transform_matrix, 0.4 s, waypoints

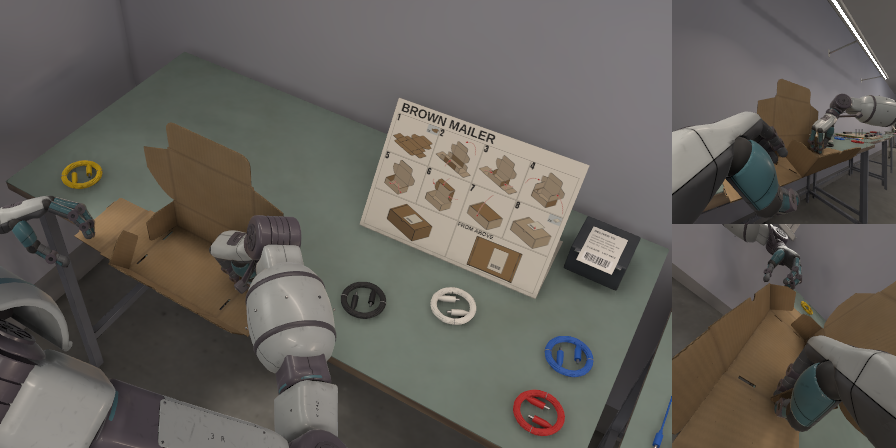R 640 -103 823, 20 -2 -98, 11 99 0, 0, tips 21 41 152, 30 57 153, 6 60 152. L 496 223 857, 14 -81 -58, -79 26 -55, 57, tips 21 -20 153, 29 -97 154, 6 -97 155. Base. Camera -149 -772 2053, 60 34 -72, 53 -85 3
right matrix: -0.973 0.111 0.201 0.640 0.109 0.994 -0.019 -0.103 -0.202 0.003 -0.979 0.823; gripper: 0.000; thumb: 0.021 0.041 0.152; index: 0.030 0.057 0.153; middle: 0.006 0.060 0.152
left matrix: -0.594 -0.792 0.139 0.496 -0.533 0.258 -0.806 0.223 0.603 -0.553 -0.576 0.857; gripper: 0.057; thumb: 0.021 -0.020 0.153; index: 0.029 -0.097 0.154; middle: 0.006 -0.097 0.155
base: 0.000 0.000 0.000

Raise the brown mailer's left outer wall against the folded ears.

right matrix: -0.975 0.112 0.192 0.642 0.110 0.994 -0.020 -0.104 -0.193 0.002 -0.981 0.814; thumb: 0.025 0.073 0.138; index: 0.028 0.037 0.143; middle: 0.007 0.053 0.148
left matrix: -0.397 -0.884 0.248 0.472 -0.480 -0.030 -0.877 0.240 0.782 -0.467 -0.412 0.817; gripper: 0.091; thumb: 0.021 -0.001 0.153; index: 0.030 -0.114 0.154; middle: 0.006 -0.115 0.155
